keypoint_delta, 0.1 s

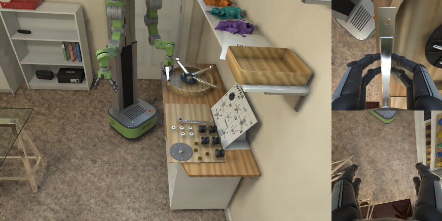R -357 1003 1379, 0 100 0, 98 0 -20, 126, tips 18 -74 147, 18 74 147, -18 74 147, -18 -74 147. L 94 1089 1758, 0 100 0, 100 0 3, 19, tips 19 16 146, 18 -19 146, -18 -18 146, -18 16 145. Base. Camera 1978, 5 65 76, 100 -7 0

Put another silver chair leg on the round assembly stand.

R500500499500501501500501501 L508486505485501493516501504t500463476i500551463m500550461r500452464
